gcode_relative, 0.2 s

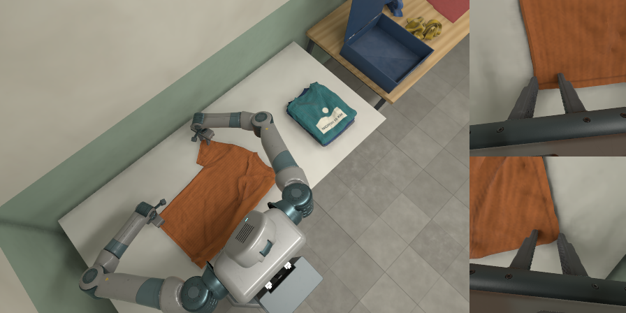R 699 -248 822, 0 0 -100, 97 26 0, 40. L 516 234 822, 0 0 -100, -99 -12 0, 40. Base. Camera 64 82 2425, 26 -23 -94, -67 -74 -1

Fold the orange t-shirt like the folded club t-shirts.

T1 G91 G1 X0.0 Y0.3 Z-4.1
T2 G91 G1 X0.0 Y-0.1 Z-3.0
